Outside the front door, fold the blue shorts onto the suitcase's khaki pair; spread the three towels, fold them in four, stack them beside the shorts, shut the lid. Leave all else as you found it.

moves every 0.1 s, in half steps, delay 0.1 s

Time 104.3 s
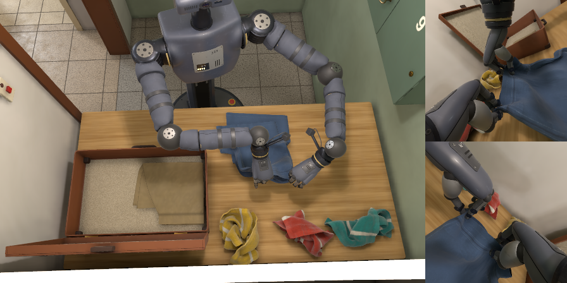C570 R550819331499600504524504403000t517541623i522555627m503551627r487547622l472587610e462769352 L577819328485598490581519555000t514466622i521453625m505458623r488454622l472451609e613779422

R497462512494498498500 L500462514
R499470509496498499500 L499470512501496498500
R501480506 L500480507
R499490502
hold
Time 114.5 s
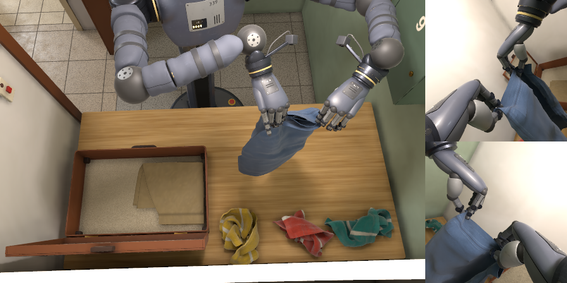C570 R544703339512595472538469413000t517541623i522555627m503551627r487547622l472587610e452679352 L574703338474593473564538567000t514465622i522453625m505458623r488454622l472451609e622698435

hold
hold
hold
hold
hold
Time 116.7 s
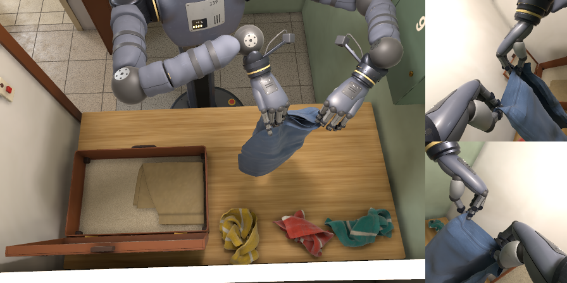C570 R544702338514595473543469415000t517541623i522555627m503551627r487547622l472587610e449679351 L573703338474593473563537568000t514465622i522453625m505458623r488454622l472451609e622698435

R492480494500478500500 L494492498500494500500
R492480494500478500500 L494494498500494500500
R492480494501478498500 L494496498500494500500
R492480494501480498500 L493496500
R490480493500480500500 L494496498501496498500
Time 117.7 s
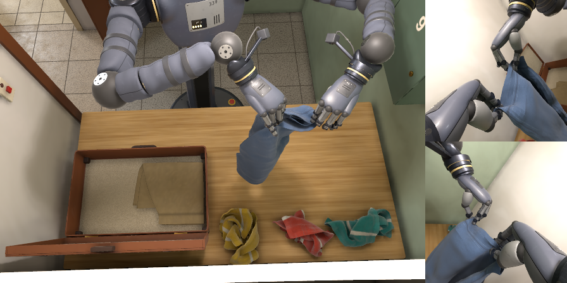C570 R541693336522595479569469434000t518542623i522556627m503550627r487547622l472587610e438681350 L569700336477593471558537572000t514465622i522452625m505457623r488454622l472451609e622696435

hold
hold
B501500493
B504500480
B506500464
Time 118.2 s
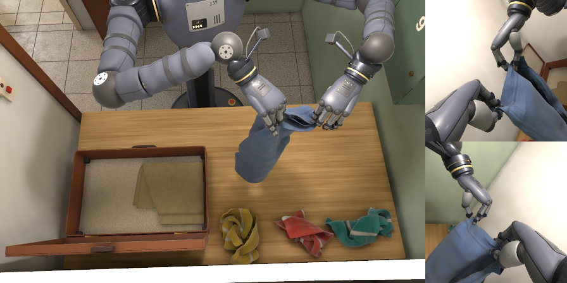C570 R541693336522595478568469434000t518542623i522556627m503550627r487547622l472587610e437681350 L569700336477593470558538572000t514465622i522452625m505457623r488454622l472451609e622696434

R492498494 L497504493 B508500451
B511499440
R489496498 B512499432
L497502498 B513499428
L499502502 B513499428
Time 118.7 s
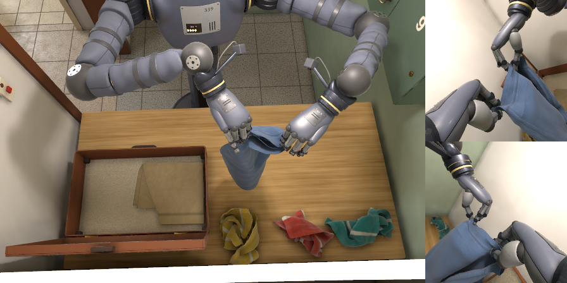C570 R516694322518595475554469422000t518542623i522556627m503550627r487547622l472587610e417681356 L544700317471593475571538560000t514465622i522452625m505457623r488454622l472451609e614696404

R497494505 B512499431
B511499438
B509499447
B507500459
R502496504 B505500474
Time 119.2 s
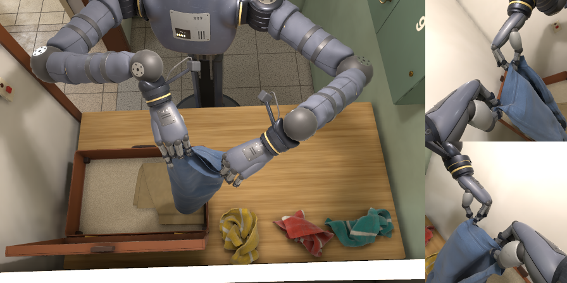C570 R481693313511595471534469411000t517542623i522556627m503550627r487547622l472587610e394682370 L507700301466593483583537541000t514464622i522452625m505457624r488454622l472451609e597696368

R506494506 L509500504 B502500489
R508494506 L512500503500500500500
hold
hold
hold
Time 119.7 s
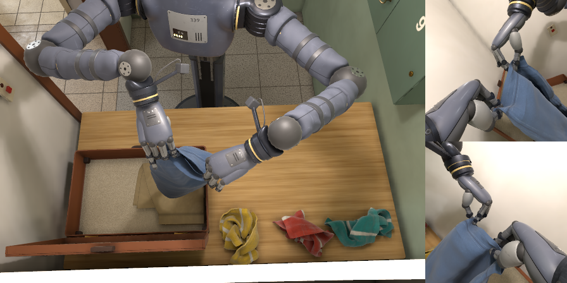C570 R475693313510595471530469410000t517542623i522556627m503550627r487547622l472587610e390681374 L500700300465593485585538537000t514464622i522452625m505456624r488454622l472451609e593696362

hold
R496498499
hold
hold
R503498502 L503498502500500500500
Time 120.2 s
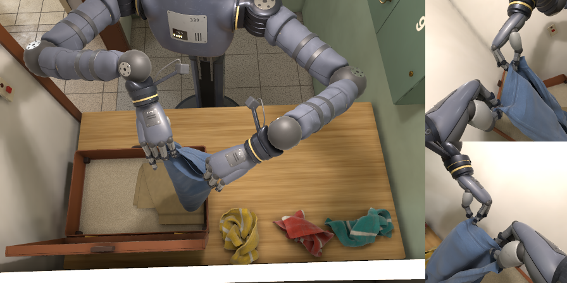C570 R475693312510595471529469410000t517542623i522556627m503550627r487547622l472587610e390681374 L500700300466593485585538537000t514464622i522452625m505456624r488454622l472451609e593696362

hold
hold
R496498502
hold
hold
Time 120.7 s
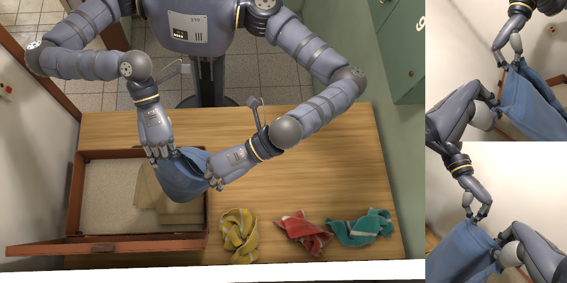C570 R475694312510595471529469410000t517542623i522556627m503550627r487547622l472587610e390682373 L500700300465593485585538537000t514464622i522452625m505456624r488454622l472451609e593696362

hold
hold
hold
hold
hold
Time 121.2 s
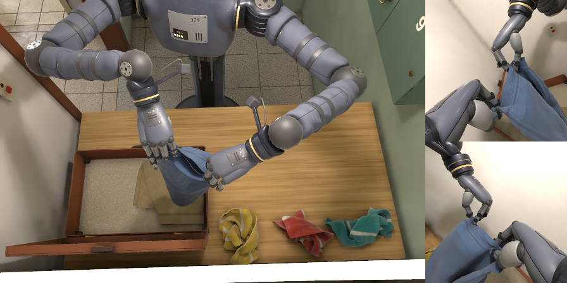C570 R475694313510595471529469410000t517542623i522556627m503550627r487547622l472587610e390682374 L500700300465593485585538537000t514464622i522452625m505456624r488454622l472451609e593696362

hold
hold
hold
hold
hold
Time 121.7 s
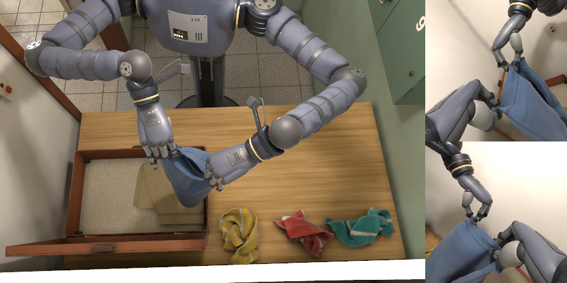C570 R475694313510595471529469410000t517542623i522556627m503550627r487547622l472587610e390682374 L500700300465593485585538537000t514464622i522452625m505456624r488454622l472451609e593696362

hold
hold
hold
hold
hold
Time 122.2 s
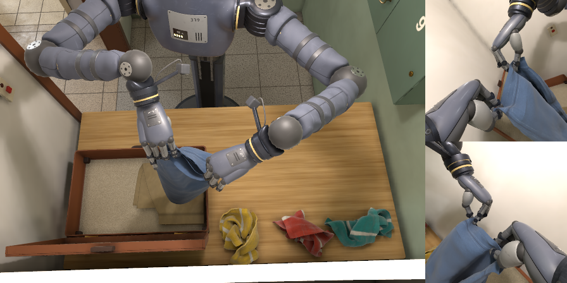C570 R475694313510595471529469410000t517542623i522556627m503550627r487547622l472587610e390682374 L500700300465593485585538537000t514464622i522452625m505456624r488454622l472451609e593696362

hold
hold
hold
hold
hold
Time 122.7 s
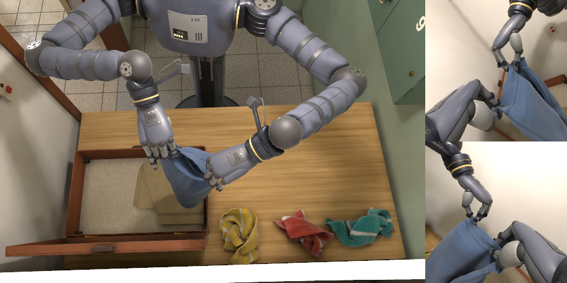C570 R475694313510595471529469410000t517542623i522556627m503550627r487547622l472587610e390682374 L500700300465593485585538537000t514464622i522452625m505456624r488454622l472451609e593696362

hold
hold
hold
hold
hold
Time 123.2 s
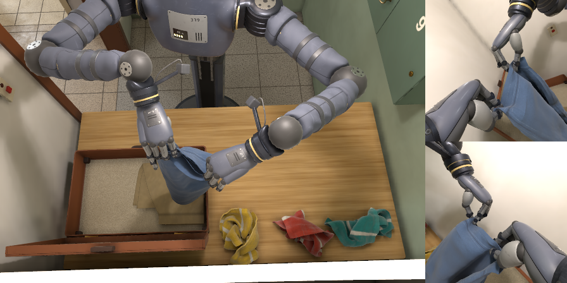C570 R475694313510595471529469410000t517542623i522556627m503550627r487547622l472587610e390682374 L500700300465593485585538537000t514464622i522452625m505456624r488454622l472451609e593696362

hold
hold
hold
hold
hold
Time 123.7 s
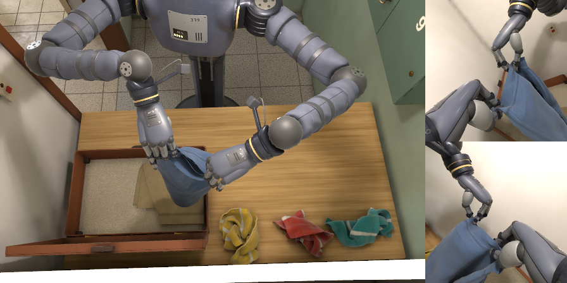C570 R475694313510595471529469410000t517542623i522556627m503550627r487547622l472587610e390682374 L500700300465593485585538537000t514464622i522452625m505456624r488454622l472451609e593696362

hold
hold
R496498499 L496500499500498500500
R489498495 L491498499500496500500
R482500490502498501500 L487496498500494500500
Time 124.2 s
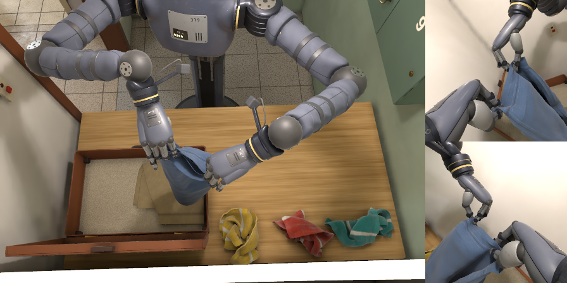C570 R475694312510595471529469410000t517542623i522556627m503550627r487547622l472587610e390682374 L500700300465593485585538537000t514464622i522452625m505456624r488454622l472451609e593696362

R480502487 L482494498498494499500
R478502485 L481494497499492497500
R478502485500498500500 L481496497501492498500
R478502485 L482494498500492500500
R480502487501498498500 L482494498500492500500
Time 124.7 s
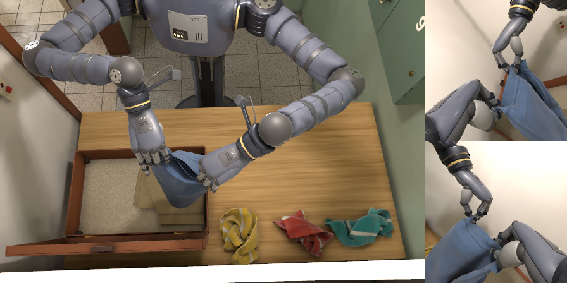C570 R470694309509595472531470410000t517542623i522555627m503550627r487547622l472587610e387683375 L496699299467593483582537543000t514464622i522452625m505457624r488454622l472451609e590694360

R479502488 L482494498500492500500
R480502487502498501500 L481494497500492500500
R478502485 L481494497500492500500
R478502485500498500500 L482494498500492500500
R480502487500498500500 L482494498499492497500
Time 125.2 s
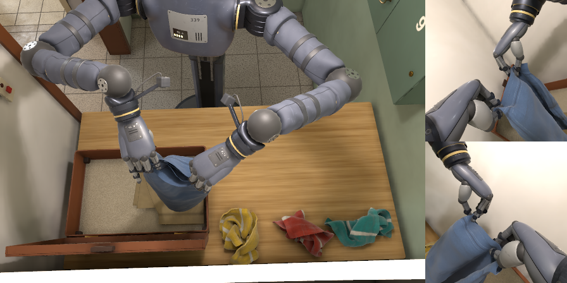C570 R464695305510596473533471410000t517542623i522555627m503550627r487547622l472587610e385685376 L491697297469593481579537549000t514464622i522452625m505457624r488454622l472451609e587692358

R480502487502498501500 L481492497499492497500
R480502487 L481492497500492500500
R478502485500498500500 L482494498500492500500
R480502487500498500500 L482496498500492500500
R480504487 L482494498500492500500
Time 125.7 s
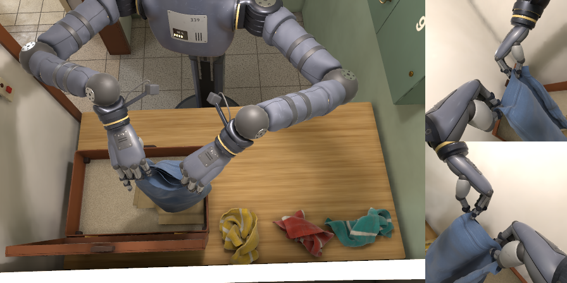C570 R459697300510596474534472410000t517542623i522555627m503550627r487547622l472587610e383687377 L486696296471593479575536555000t514464622i522452625m505457624r488454622l472451609e583689355

R480504487502498501500 L482494498501492498500
R478502485 L482494498501492498500e483480493
R478502485500498500500 L482494495500492500500
R479502488500498500500 L482492495500492500500
R480502487 L482494498500490500500
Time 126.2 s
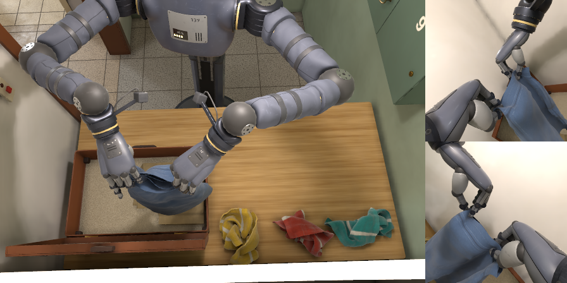C570 R453698296510596475536473411000t517542623i522555627m503550627r487547622l472587610e381689377 L481695295473594477571535561000t514464622i522452625m505457624r488454622l472451609e579686353

R478502485502498501500e494496506 L482494498500490500500
R480502487 L482494498501492498500
R480500487500498500500 L483492496501492498500
R483502489 L487494498500494500500
R488502492 L491496499500496500500
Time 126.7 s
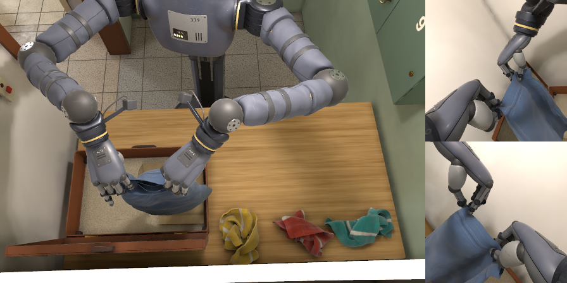C570 R448699292510597476538474411000t517542623i522555627m503550627r487547622l472587610e380689378 L476693293476594476566534567000t514464622i522452625m505457624r488454622l472451609e574683351

R495500497 L496498499
L499498502
hold
R501498503
hold
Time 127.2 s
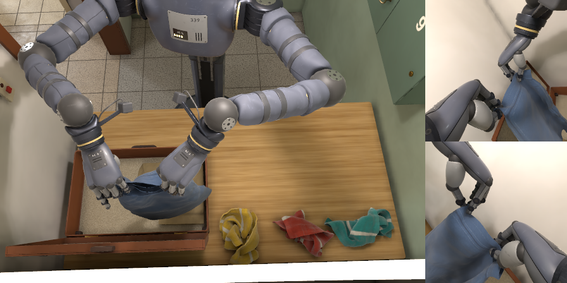C570 R446699291510596476538474411000t517542623i522555627m503550627r487547622l472587610e380690378 L475693293476594475565534568000t514464622i522452625m505457624r488454622l472451609e573683351

hold
R499498502
L501498503
R501498503
hold
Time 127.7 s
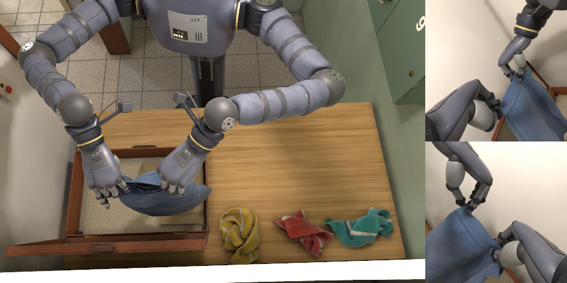C570 R446699291510596476538474411000t517542623i522555627m503550627r487547622l472587610e380690378 L475693293476594475565534568000t514464622i522452625m505457624r488454622l472451609e573683351

hold
R499498502
hold
hold
hold
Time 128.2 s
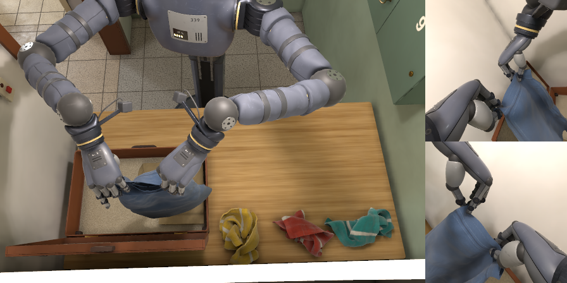C570 R446699291510596476538474411000t517542623i522555627m503550627r487547622l472587610e380690378 L475693293476594475565534568000t514464622i522452625m505457624r488454622l472451609e573683351

hold
hold
hold
hold
hold
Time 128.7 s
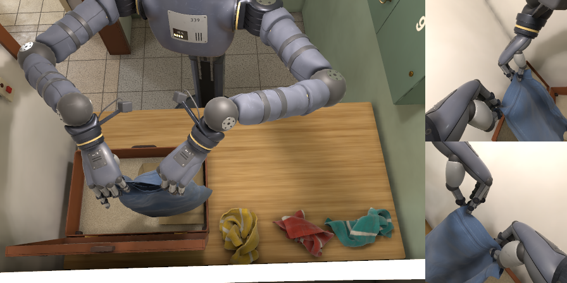C570 R446699291510596476538474411000t517542623i522555627m503550627r487547622l472587610e380690378 L475693293476594475565534568000t514464622i522452625m505457624r488454622l472451609e573683351

hold
hold
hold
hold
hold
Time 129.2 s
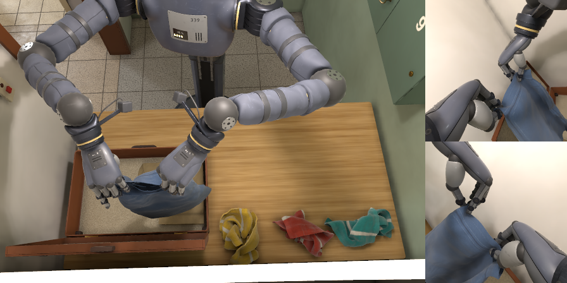C570 R446699291510596476538474411000t517542623i522555627m503550627r487547622l472587610e380690378 L475693293476594475565534568000t514464622i522452625m505457624r488454622l472451609e573683351

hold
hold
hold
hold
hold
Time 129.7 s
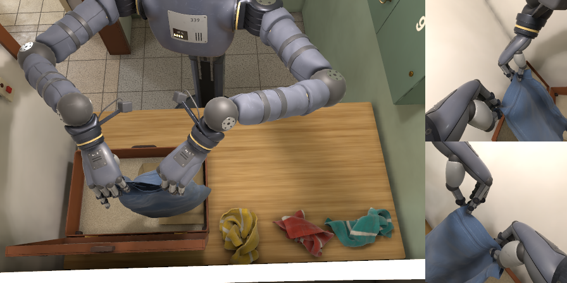C570 R446699291510596476538474411000t517542623i522555627m503550627r487547622l472587610e380690378 L475693293476594475565534568000t514464622i522452625m505457624r488454622l472451609e573683351

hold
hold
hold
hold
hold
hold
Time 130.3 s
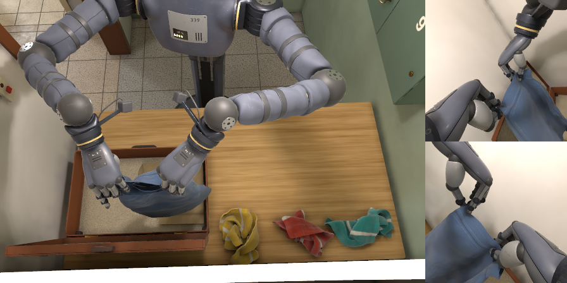C570 R446699291510596476538474411000t517542623i522555627m503550627r487547622l472587610e380690378 L475693293476594475565534568000t514464622i522452625m505457624r488454622l472451609e573683351

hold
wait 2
R497500501502500501500 L497500501496500499500
R493500500503500502500 L493500500491500499500
R489500498506500502500 L488504499488500499500
R485502497506500502500 L484506499485502497500
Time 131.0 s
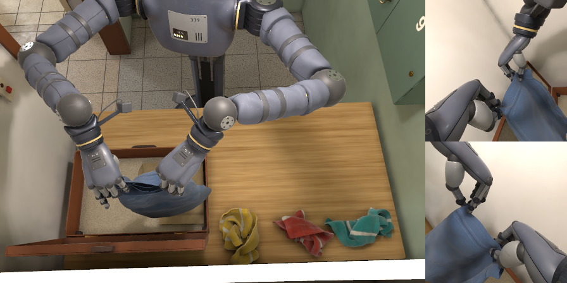C570 R445699291509597477538475411000t517542623i522555627m503550627r487547622l472587610e380689378 L474693293476593472565536567000t514464622i522452625m505457624r488454622l472451609e573683351

R483504496505500503500 L485506497483502496500
R483504496505500503500 L485504497482502498500
R485502497508500503500 L484506499484502499500
R485502497508500503500 L484506499484502499500
R485502497506500502500 L485506497482502498500
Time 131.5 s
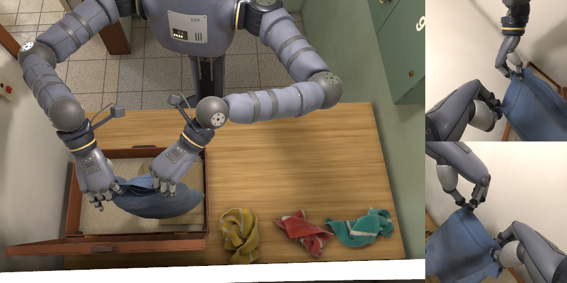C570 R441700290507598483539481410000t517542623i522555627m503550627r487547622l472587610e381689378 L470695292478589459567544559000t514464622i522452625m505457623r488454622l472451609e571684350

R483504496505500503500 L485506497482502498500
R483504496507500504500 L484506499484502499500
R483504496508500503500 L484504499484502499500
R486504495506500502500 L484506499481502499500
R485502497505500503500 L485506497482502498500e495506497
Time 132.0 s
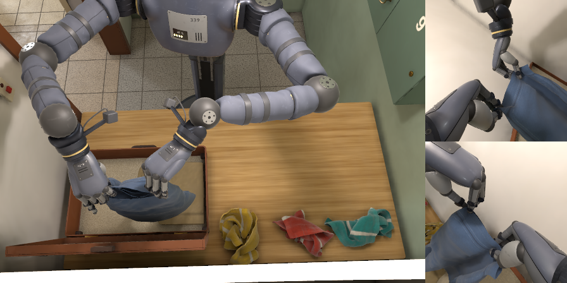C570 R436702289505599489539488409000t517542623i522555627m503550627r487547622l472587610e382688377 L466696290478582446569552551000t514464622i522452625m505457623r488454622l472451609e569687349

R483502496505500503500 L485506497484502499500e491504496
R483502496506500502500 L484504499484502499500
R483504496508500503500 L484508499482502498500
R485504497507500504500 L485506497482502498500
R486504495505500503500 L485508497484502499500
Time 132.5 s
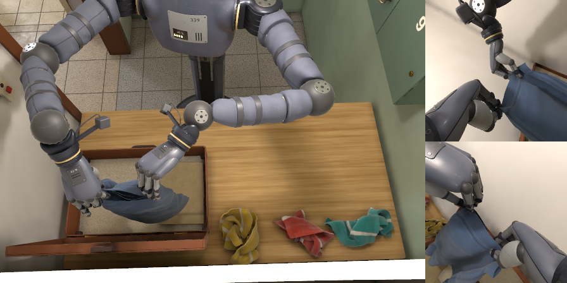C570 R432703288503600495540494408000t517542623i522555627m503550627r487547622l472587610e384687376 L461698289478572434571558540000t514464622i522452625m505457623r488454622l472451609e567690347

R486502495505500503500 L487506498484502499500
R487502498506500502500 L489506498486500500500
R491500499 L491502499488500499500
R496500499502500501500
R499498502
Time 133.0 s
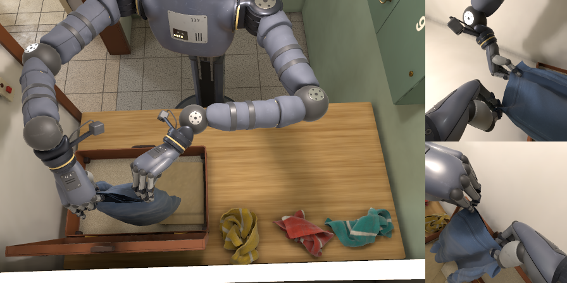C570 R428704287501600500540499408000t517542623i522555627m503550627r487547622l472587610e386687375 L458699287478563425572562531000t514464622i522452625m505457623r488454622l472451609e565695346

R501498503
hold
hold
hold
hold
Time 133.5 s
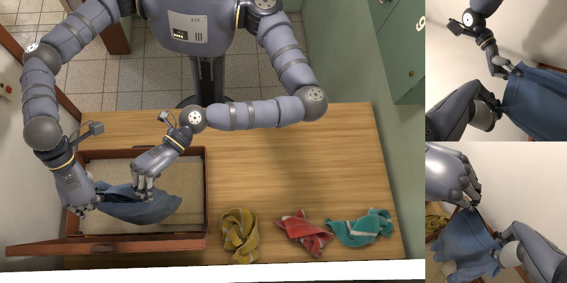C570 R428704287500600500540500408000t517542623i522555627m503550627r487547622l472587610e386686375 L458699287478563425572562531000t514464622i522452625m505457623r488454622l472451609e565695346

hold
hold
hold
hold
hold
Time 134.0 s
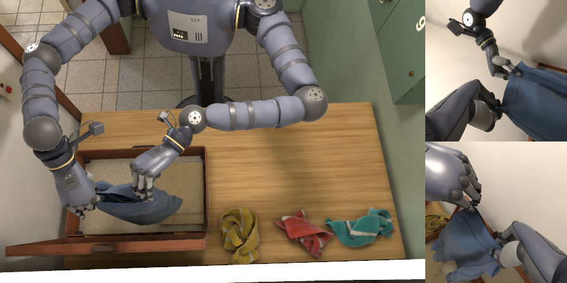C570 R428704287500600500540500408000t517542623i522555627m503550627r487547622l472587610e386686375 L458699287478563425572562531000t514464622i522452625m505457623r488454622l472451609e565695346

hold
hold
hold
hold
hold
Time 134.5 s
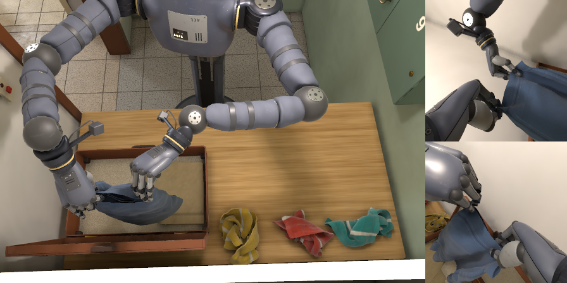C570 R428704287500600500540500408000t517542623i522555627m503550627r487547622l472587610e386686375 L458699287478563425572562531000t514464622i522452625m505457623r488454622l472451609e565695346

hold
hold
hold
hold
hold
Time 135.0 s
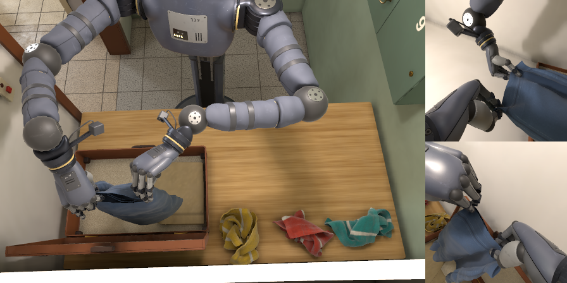C570 R428704287500600500540500408000t517542623i522555627m503550627r487547622l472587610e386686375 L458699287478563425572562531000t514464622i522452625m505457623r488454622l472451609e565695346

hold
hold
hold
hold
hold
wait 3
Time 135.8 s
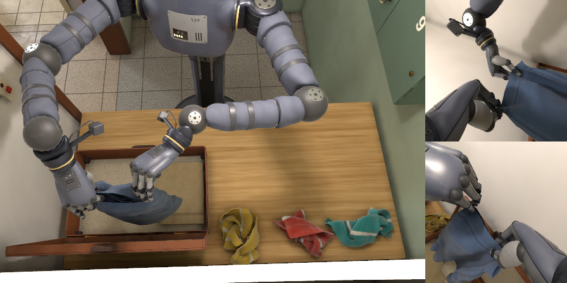C570 R428704287500600500540500408000t517542623i522555627m503550627r487547622l472587610e386686375 L458699287478563425572562531000t514464622i522452625m505457623r488454622l472451609e565695346

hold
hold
R499502502 L501502503
R499512502e499508502 L501514503e500510500
R500528500e500524500 L502528501e500526500
R500540500e500538500 L500542500e500540500
